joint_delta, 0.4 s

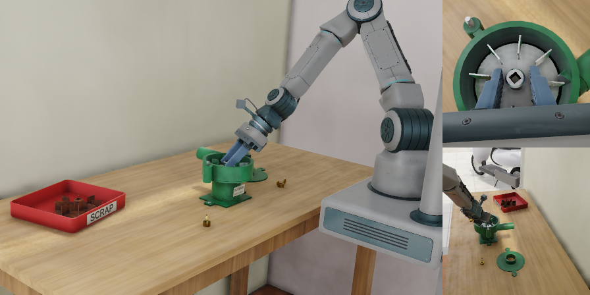R joints 39 40 61 135 31 -8 98, 483 193 108, 36 54 -76, 82 -57 -1, 33. Torso joints 486. Base. Camera -474 1437 574, 60 -76 -26, -77 -63 6

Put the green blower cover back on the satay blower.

R539419527489527584514500 B500500500
